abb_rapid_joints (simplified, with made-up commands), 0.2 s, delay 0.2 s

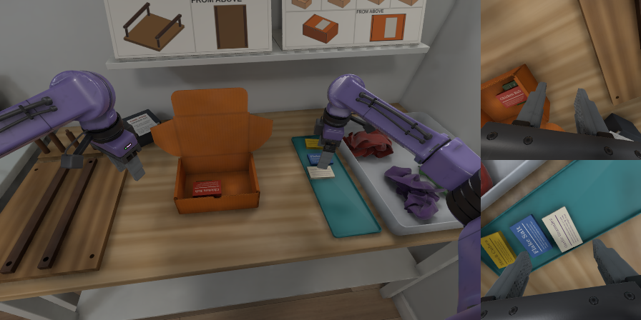R joints 87 47 98 73 -55 -117 -5, 602 -325 907, 0 0 -100, -93 36 0, 90. L joints 108 49 84 99 -44 -113 51, 526 208 990, 9 0 -100, 59 81 5, 43. Torso joints 680. Base. Head -7 46. Camera 130 -10 1398, 69 -8 -72, -12 -99 0
T_ROB_R: MoveAbsJ [87.1,47.4,98.0,72.9,-54.5,-116.7,-4.6], v10, fine, tool0;
T_ROB_R: g_MoveTo 89.9;
T_ROB_L: MoveAbsJ [108.0,49.0,84.1,99.2,-43.9,-112.8,50.7], v10, fine, tool0;
T_ROB_L: g_MoveTo 42.7;
Set_torso [680.1];
Set_base [0.0,0.0,0.0];
Set_head [-7.0,45.7];

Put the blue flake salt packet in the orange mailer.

T_ROB_R: MoveAbsJ [89.3,44.4,94.9,66.1,-54.4,-114.8,11.0], v150, fine, tool0;
Set_head [-7.1,45.7];
